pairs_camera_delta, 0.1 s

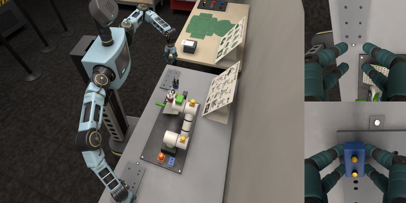R -144 564 989, 6 60 80, -93 -26 26, 25, tips 19 -21 131, 19 20 131, -19 20 131, -19 -21 131. L 141 -327 1342, 6 60 80, 93 26 -27, 21, tips 18 19 131, 19 -18 131, -19 -18 131, -19 18 131. Base. Camera 1896, -6 -60 -80

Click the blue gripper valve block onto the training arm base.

R: position x=+0 y=+0 z=+0 grip=-15 thumb thumb_x=+0 thumb_y=+10 thumb_z=-3 index index_x=+0 index_y=-16 index_z=-6 middle middle_x=+0 middle_y=-14 middle_z=-5 ring ring_x=+0 ring_y=+15 ring_z=-6 | L: position x=+0 y=+0 z=+0 rotation rx=-0.1 ry=+0.0 rz=+0.0 grip=-1 thumb thumb_x=+0 thumb_y=+0 thumb_z=+0 index index_x=+0 index_y=+0 index_z=+0 middle middle_x=+0 middle_y=+0 middle_z=+0 ring ring_x=+0 ring_y=-1 ring_z=+0
